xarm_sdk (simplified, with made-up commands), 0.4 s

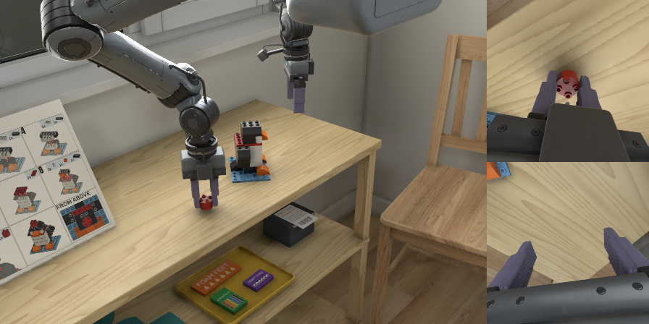R 339 -210 122, 0 0 -100, 76 -65 0, 94. L 260 202 27, 1 -1 -100, 60 80 0, 30. Base. Camera -604 937 719, 63 -62 -47, -72 -70 -3
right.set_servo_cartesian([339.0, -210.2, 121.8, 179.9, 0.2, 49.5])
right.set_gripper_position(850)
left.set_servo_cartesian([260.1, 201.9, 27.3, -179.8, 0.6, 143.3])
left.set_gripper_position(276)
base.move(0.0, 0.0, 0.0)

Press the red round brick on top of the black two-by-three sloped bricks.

right.set_servo_cartesian([339.4, -210.0, 121.9, 179.8, 0.2, 49.5])
left.set_servo_cartesian([274.6, 143.6, 94.6, -179.9, 0.4, 150.8])
left.set_gripper_position(2)
base.move(0.1, -0.1, 0.0)
